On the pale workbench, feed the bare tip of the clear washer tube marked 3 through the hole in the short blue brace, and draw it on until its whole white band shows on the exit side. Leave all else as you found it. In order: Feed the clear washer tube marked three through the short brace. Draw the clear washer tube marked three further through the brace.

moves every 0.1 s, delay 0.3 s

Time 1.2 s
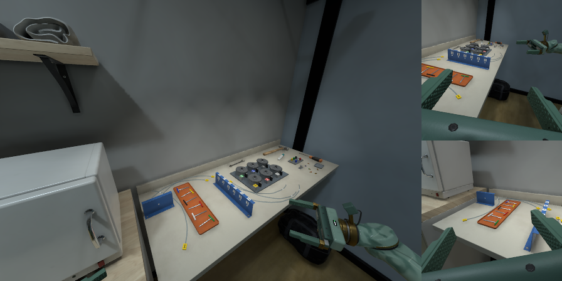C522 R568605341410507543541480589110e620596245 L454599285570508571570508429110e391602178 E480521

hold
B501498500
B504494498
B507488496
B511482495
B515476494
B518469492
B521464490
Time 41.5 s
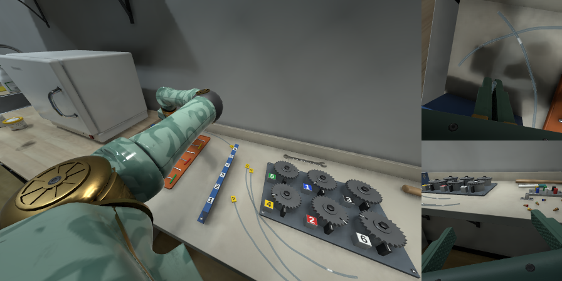C536 R619599190513507599597480489110e542593117 L446604417486594531588526460004e497540343 E552536

L502500507503501499500
L500499504
hold
hold
hold
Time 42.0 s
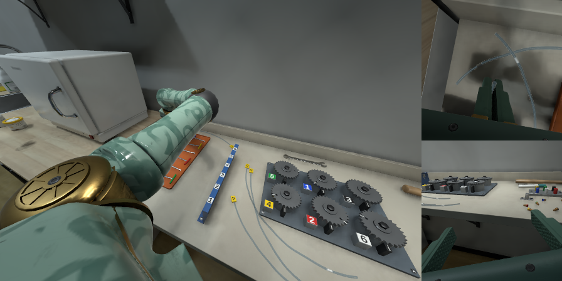C536 R619599190513507599597480489110e542593117 L448604423490592538588526460004e494540344 E552536

L500500499500500500540
L500500499500500500540
L500500500500500500540
L500499500500500500533
hold
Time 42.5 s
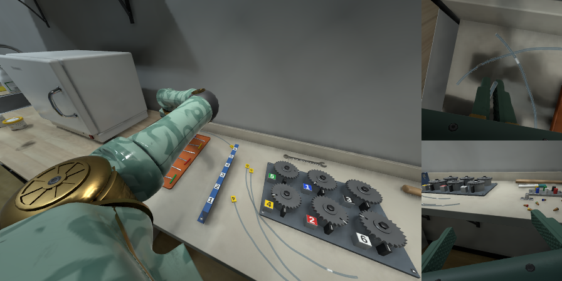C536 R619599190513507599597480489110e542593117 L448604423490592538588526460022e494540344 E552536

hold
hold
hold
L499495500
L499486499501500499500
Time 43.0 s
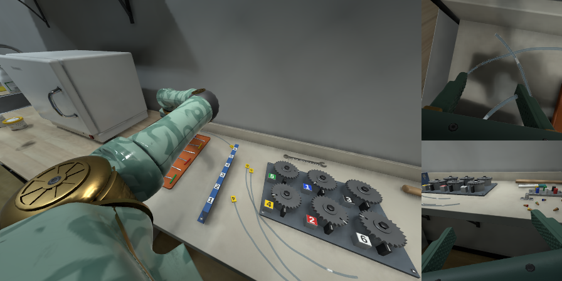C536 R619599190513507599597480489110e542593117 L448604423490592538588526460070e494540344 E552536

L499473497503501498500
L499461495505501498500
L498454490506502497500
L498454483509503496500
L498460478511503495500
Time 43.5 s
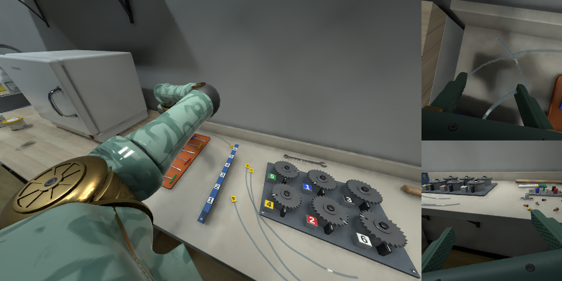C536 R619599190513507599597480489110e542593117 L447596422492591541588526460070e495536343 E552536

L498468477510503495500
L498477481508502496500
L498485486506502497500
L499491491
L499496496501500499500
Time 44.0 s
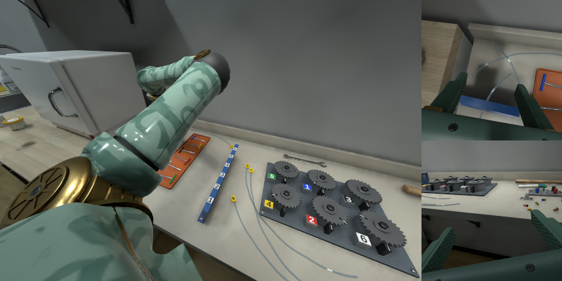C536 R619599190513507599597480488110e542593117 L446575413501583556588526460070e499518336 E552536

hold
L500500500500500500500
hold
hold
hold
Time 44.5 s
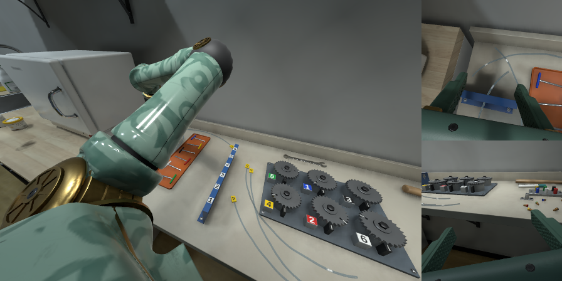C536 R619599190513507599597480489110e542593117 L446572409503580560588526461070e500513333 E552536

hold
hold
hold
hold
hold
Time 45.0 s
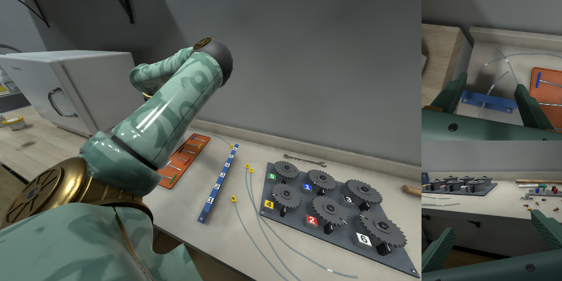C536 R619599190513507599597480489110e542593117 L446572409503580559588526460070e500513333 E552536

hold
hold
hold
hold
hold
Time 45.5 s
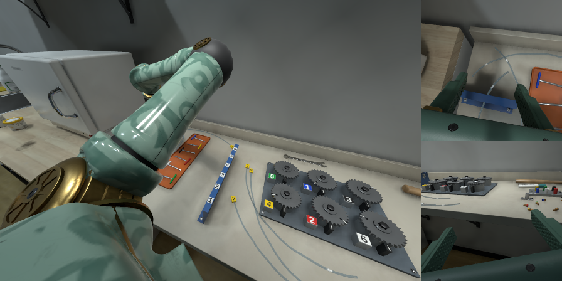C536 R619599190513507599597480489110e542593117 L446572409503580559588526460070e500513333 E552536

done
